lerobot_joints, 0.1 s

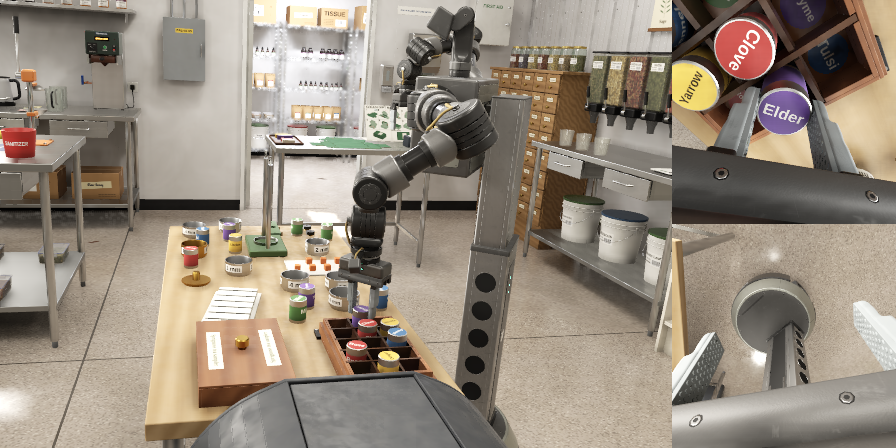R joints 163 56 -143 143 -71 31 -166, 319 -379 383, 0 0 -100, -48 -88 0, 110. L joints 86 122 -122 106 -56 -7 -27, 71 660 74, 0 0 -100, 99 -15 0, 40. Torso joints 813. Base. Camera -357 1881 625, 37 -89 -26, -92 -40 6
{"right_j1.pos": 163.0, "right_j2.pos": 56.1, "right_j3.pos": -142.9, "right_j4.pos": 143.5, "right_j5.pos": -70.7, "right_j6.pos": 31.1, "right_j7.pos": -166.5, "right_grip.pos": 100, "left_j1.pos": 86.1, "left_j2.pos": 122.0, "left_j3.pos": -121.9, "left_j4.pos": 106.2, "left_j5.pos": -55.6, "left_j6.pos": -7.1, "left_j7.pos": -27.5, "left_grip.pos": 37, "t1.pos": 812.8, "forward.pos": 0.0, "left.pos": 0.0, "turn_left.pos": 0.0}

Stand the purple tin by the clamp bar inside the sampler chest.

{"right_j1.pos": 162.9, "right_j2.pos": 56.1, "right_j3.pos": -142.9, "right_j4.pos": 143.5, "right_j5.pos": -70.7, "right_j6.pos": 31.0, "right_j7.pos": -166.5, "right_grip.pos": 100, "left_j1.pos": 87.2, "left_j2.pos": 121.3, "left_j3.pos": -124.7, "left_j4.pos": 105.1, "left_j5.pos": -53.7, "left_j6.pos": -7.5, "left_j7.pos": -28.0, "left_grip.pos": 30, "t1.pos": 813.0, "forward.pos": 0.0, "left.pos": 0.0, "turn_left.pos": 0.0}
